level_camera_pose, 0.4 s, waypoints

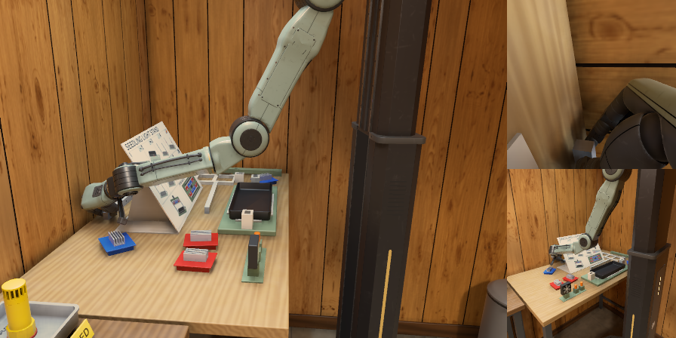R -457 469 1152, -2 66 75, -100 -5 2, 2, tips 20 41 148, 22 71 150, 8 53 81, -14 49 72. Base. Camera 489, 0 27 96, 100 -1 0
R386617538498566575400495502002t500500500i500500500m500500500r500500500 B500500500

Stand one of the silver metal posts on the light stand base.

R386617533499566575400496502000t501511497i502489497m500501496r500501496
